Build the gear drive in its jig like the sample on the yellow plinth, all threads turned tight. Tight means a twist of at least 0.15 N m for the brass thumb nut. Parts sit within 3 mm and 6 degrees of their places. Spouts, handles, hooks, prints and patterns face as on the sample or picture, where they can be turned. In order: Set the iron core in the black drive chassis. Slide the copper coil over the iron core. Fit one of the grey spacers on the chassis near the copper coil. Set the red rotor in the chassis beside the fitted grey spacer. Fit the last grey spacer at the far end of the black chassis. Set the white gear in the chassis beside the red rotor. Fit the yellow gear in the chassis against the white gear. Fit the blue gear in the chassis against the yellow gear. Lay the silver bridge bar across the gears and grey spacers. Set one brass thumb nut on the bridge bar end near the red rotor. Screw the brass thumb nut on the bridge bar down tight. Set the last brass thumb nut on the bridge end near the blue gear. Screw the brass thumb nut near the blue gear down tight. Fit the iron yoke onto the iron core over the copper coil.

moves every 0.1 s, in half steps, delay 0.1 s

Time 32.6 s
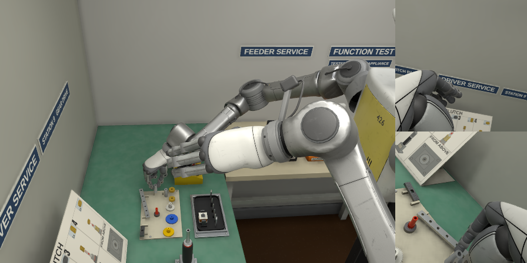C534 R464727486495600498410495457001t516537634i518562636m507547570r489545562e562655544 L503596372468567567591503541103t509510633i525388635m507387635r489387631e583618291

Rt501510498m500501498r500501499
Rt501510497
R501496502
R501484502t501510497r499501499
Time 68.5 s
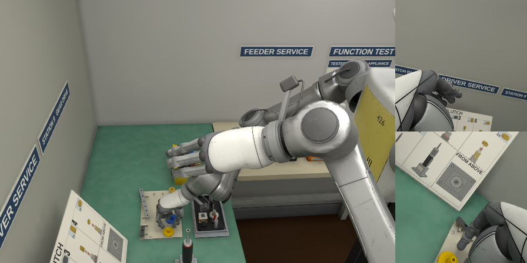C534 R480734442495600499401494490012t515531634i517571635m507547580r489543571e561674516 L503596372468567567591503541103t509510633i525388635m507387635r489387631e583618291

R501512502i500496500m499500501
Rt500504500i500495500
Rt500503500i500495500
Rt500503500i500495500
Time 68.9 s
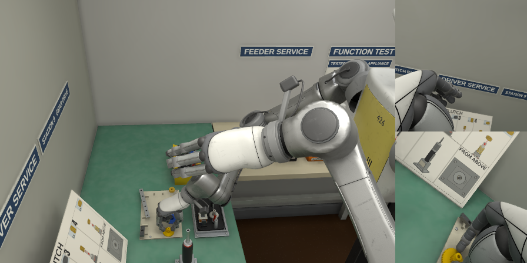C534 R480737442494600499401494490005t516535634i517566635m506547580r489543571e562675516 L503596372468567567591503541103t509510633i525388635m507387635r489387631e583618291

R503498503t501503500i501495500
Rt501503500i501495500
Rt500499500i500499500
Rt500504499i500496498m500500499r500500499
